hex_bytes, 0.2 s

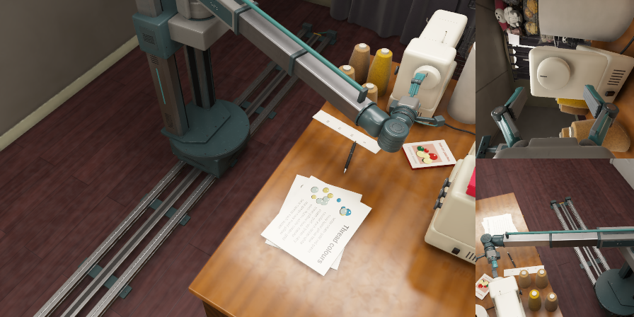R 507 869 1007, 54 0 84, 12 99 -8, 96. Camera 1836, -4 75 66, 100 5 0

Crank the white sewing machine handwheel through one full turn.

8157F48EF800800800000
